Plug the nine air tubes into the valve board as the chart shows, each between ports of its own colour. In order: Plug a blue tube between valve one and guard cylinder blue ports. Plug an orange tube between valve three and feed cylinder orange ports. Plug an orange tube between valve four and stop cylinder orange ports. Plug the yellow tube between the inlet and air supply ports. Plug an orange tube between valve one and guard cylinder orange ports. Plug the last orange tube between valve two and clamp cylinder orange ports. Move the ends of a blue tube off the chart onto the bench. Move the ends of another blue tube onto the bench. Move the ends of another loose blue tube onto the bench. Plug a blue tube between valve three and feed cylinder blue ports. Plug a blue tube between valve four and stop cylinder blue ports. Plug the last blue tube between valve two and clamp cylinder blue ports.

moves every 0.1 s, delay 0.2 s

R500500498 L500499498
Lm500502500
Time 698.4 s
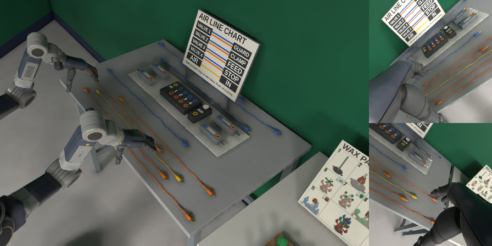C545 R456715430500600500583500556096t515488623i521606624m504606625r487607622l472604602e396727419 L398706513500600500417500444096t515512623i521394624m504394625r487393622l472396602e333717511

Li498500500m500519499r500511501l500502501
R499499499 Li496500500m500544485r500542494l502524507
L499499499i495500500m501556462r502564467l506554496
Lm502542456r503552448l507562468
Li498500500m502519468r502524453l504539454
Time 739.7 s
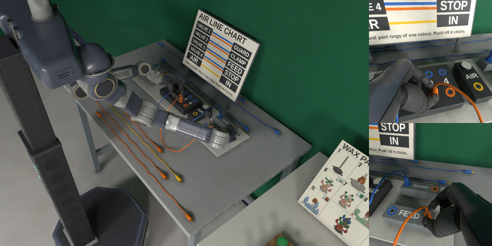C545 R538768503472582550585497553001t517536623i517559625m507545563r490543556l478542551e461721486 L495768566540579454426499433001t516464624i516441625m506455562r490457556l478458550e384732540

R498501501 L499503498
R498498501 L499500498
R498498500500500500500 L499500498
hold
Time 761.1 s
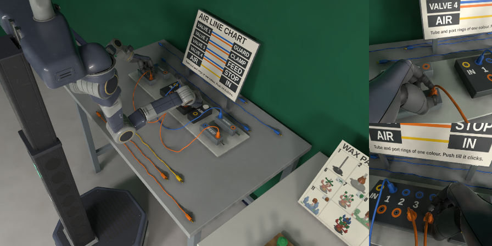C545 R503767557466582546585505553013t515527624i515567625m506543573r490540565l478539559e435732473 L456767612539582458426501433003t515465624i516440625m507455563r490456555l478458550e386731547

hold
hold
hold
Rt500504500i500494500
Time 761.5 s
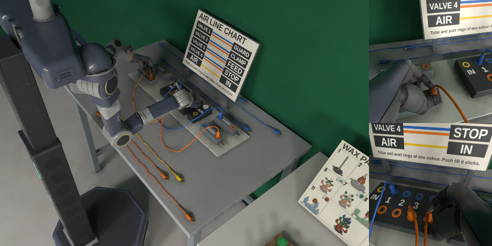C545 R503766557469582549585500553013t515527624i516567625m506543574r490540565l478539559e434733471 L456767612539582458426501433003t515465624i516441625m507455563r490456555l478458550e386731547

Ri500490500
Rt500504500i500493500
Rt500504500i500495500
Rt500504500i500499500
Rt500501500
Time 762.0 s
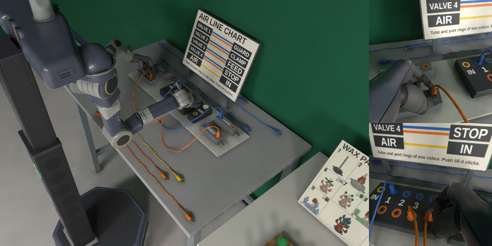C545 R503766557469582549585500553005t515531624i516560626m506543574r490540565l478539559e434733471 L456767612539582458426501433003t515465624i516441625m507455563r490456555l478458550e386731547

Rt501510497i502488496m500500499
Rt502522491i504476489m500500497r500501498l501500497
Rt503527489i505473487r500500497
Rt502524490i503476488m501500497
Rt502517494i500482492m501500497r500500497l501501498
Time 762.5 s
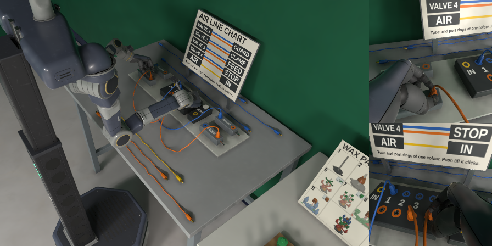C545 R503766557469582549585500553002t515534624i517558625m506543573r490540565l479539559e434733471 L456767612539582458426501433003t515465624i516441625m507455563r490456555l478458550e386731547

Rt502509497i500489496m500500497r500500497l501501498
Rt503508498i500490497m500500497l500500498
Rm500500497r500500497l500500498 Lt502489497
Ri501490497m500500497l500500498
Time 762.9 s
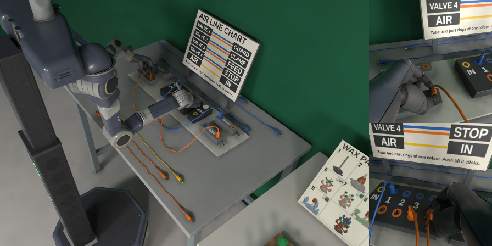C545 R503766557469582549585500553001t514534624i517557625m507543569r490540561l479540555e434733471 L456767612539582458426501433003t515465624i516441625m507455563r490456555l478458550e386731547

Rt502508498i501491497m500500497r500501497l500501498
Ri501492497l500501498
R499500498t502511497i501489496m500501498
R499502498i501488496r500501499l500501499
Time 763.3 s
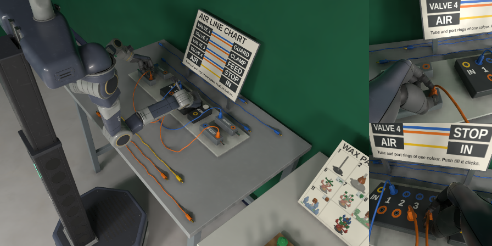C545 R503766557469582549585500553002t515533624i517557625m507543565r490540558l479540552e434733471 L456767613539582458426501433003t515465624i516441625m507455563r490456555l478458550e386731547

R499505499m500501499
R499507499t502514495i502485494m500501499r499502499
R498509498t502517494i503483493
R498510498t502520493i504481492
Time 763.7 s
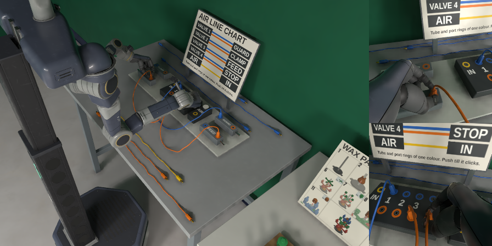C545 R503767557469581549585500553003t516533624i516557625m507544563r490541557l478541551e434733471 L456767612539582458426501433003t515465624i516440625m507455563r490456555l478458550e386731547

R498511497499500500500t501523491i504479490
R498510497t500525490i503476489
Rt500525489i500474487
R499504498i503474487
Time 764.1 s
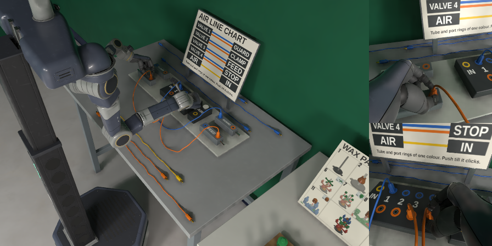C545 R503769556470581550585499553001t518535624i520556625m507545563r490542556l478542551e434733470 L456767612539582458426501433002t515465624i516440625m507455563r490456555l478458550e386731547

R499501497
R500498497
R500497497 Lt501487496i502513496
R500497497 Lt501484495i502515495
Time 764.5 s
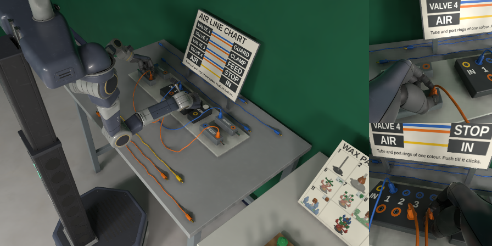C545 R503768557470582549585499553001t516535623i516557625m507545562r490542556l478542551e434733471 L456767613539582458426501433003t516465624i516441625m507455563r490456555l478458550e386731547

Lt502482493i503518493
Lt502479492i503520491
Lt503476491i504523490
Rt502514495i503485494 Lt501487495i502513495
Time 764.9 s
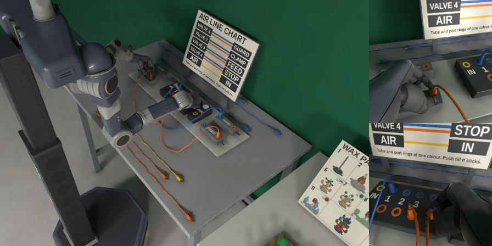C545 R503768557469582549585500553001t515535623i516557625m507545562r490542556l478542551e434733471 L456767613539582458426501433002t515465624i516441625m507455563r490456555l478458550e386732547

Rt500501500i500499500 Lt500499500i500501500
Rt500499500i500501500 Lt500502500i500498500
R500497498t500497500i499502500 Lt500503500i500497500
Rt500497499i499502499 Lt500504500i500497500
Rt500493500i499507499m500500502r500499502l500499501 Lt500507500i500494500m500500502r500501502l500501501
Ri499509499m500499505r500499504 Lm500501505r500501504l500501503
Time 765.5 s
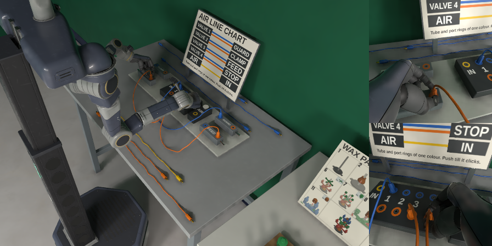C545 R503768557470582549585500553005t515533624i516560626m507545562r490542556l478542551e434733470 L456767613539582458426501433005t515467624i516439625m507455563r490456555l478458550e386731547

Rt500495501i500507500m500497506r500499503l501498505 Li499496500m499501508r500502507l501502506
Rm500500505r500499506l501499503 Lt500502500m499502508r500501504l501501504
Rm500500503 Lm499501506
R500496499499500499500m500500502r500499505l501499503 L499496499501500501500r500502504l501501503
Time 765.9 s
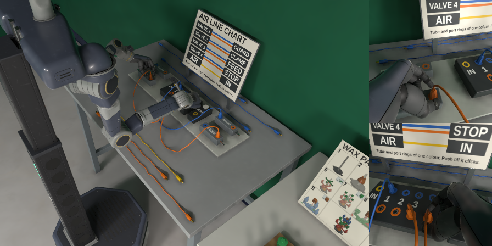C545 R503767556470582549585500553015t515526624i515568625m507544567r490541559l478540553e434733470 L456767612539582458426501433014t515473624i516433625m507456567r490458559l478459553e386731547

R501489498497500498500i500499500m500500502r500500502 L498490500503500502500m500500502
R501480496495500496500m500500502r500500502 L497481501506501505500m500499502
R501470493492500494500m500500502l500500502 L496472501509501508500r500500502l500500502
R500466486490499493500m500500502r500500501 L492467500511500510500
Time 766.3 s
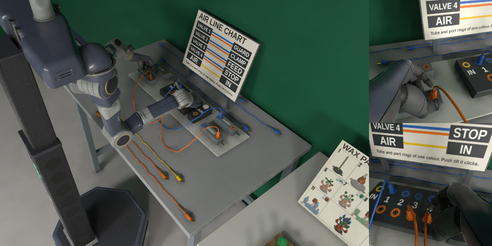C545 R504764556471584546585500553016t515525624i515569625m507543570r490540565l479539557e434733471 L455764613537584461426501433015t515474624i515432625m506457573r490460565l479461558e386732547

R499468477488499491500m499500502 L486470497512501511500
R497474467486499490500m499500502 L479476494513501511500
R495482457485499490500 L472482490513501511500
R493489451484499490500 L468488487513501512500
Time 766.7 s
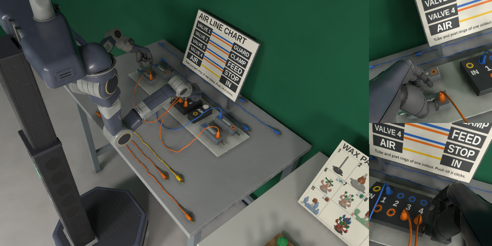C545 R504752550480592534584498553016t515525624i515568625m507543573r490540566l479539559e435732472 L451753614525593474425502434015t515474624i515432625m506456574r490460566l479461560e385732546

R492495450484499489500 L467493487513501512500
R492499449484498489500 L467497486513501512500
R492502449484498489500 L466501486513501512500
R493502449484499489500 L466502485513501512500
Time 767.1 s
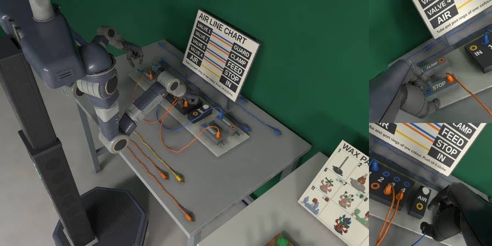C545 R501747526497600508584498555016t515525624i516568625m506543574r490540566l479539559e429734460 L435747609506600497424503435015t515474624i515432625m506456574r490460566l479461560e370734540

R492502449484499490500 L466502485513501512500
R492502449484499490500 L466502485514501511500
R493502450484499489500e486488453 L466502485514501511500e447486492
R493502450485499489500 L466502486513500512500e449482495
